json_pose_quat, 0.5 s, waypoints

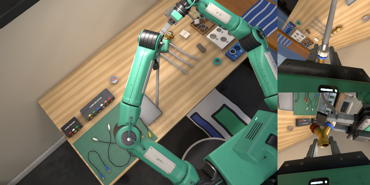R 688 -1 1362, -6 88 -48, -48 39 79, 33. L 636 48 1343, 20 -31 -93, 68 72 -10, 33. Camera 150 370 2332, 35 -12 -93, -57 -82 -11
{"right": {"position": [0.688, -0.001, 1.362], "rotation": [0.100, -0.229, 0.828, 0.502], "gripper": 0.033}, "left": {"position": [0.636, 0.048, 1.343], "rotation": [0.152, 0.355, 0.916, -0.111], "gripper": 0.033}}

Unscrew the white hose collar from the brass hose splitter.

{"right": {"position": [0.688, -0.002, 1.364], "rotation": [0.096, -0.230, 0.825, 0.507], "gripper": 0.000}, "left": {"position": [0.635, 0.046, 1.340], "rotation": [-0.042, 0.241, 0.816, -0.524], "gripper": 0.025}}
